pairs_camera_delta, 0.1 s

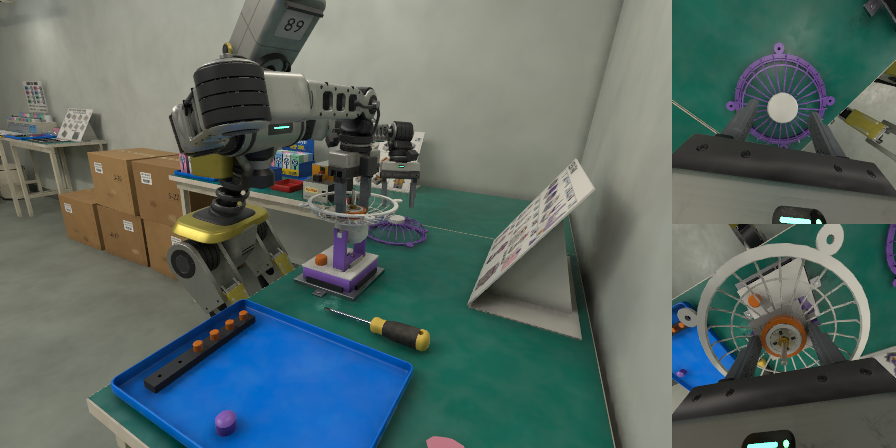R 35 -34 731, -4 94 33, 67 -22 71, 67. L 185 -62 1033, -3 100 7, -100 -3 0, 70. Base. Camera 375, 3 -94 -33

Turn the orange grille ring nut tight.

R: position x=+0 y=+0 z=+0 rotation rx=-0.2 ry=-5.6 rz=-2.3 | L: position x=+0 y=+0 z=+0 | base forward=+0 left=+0 turn_left=+0.0
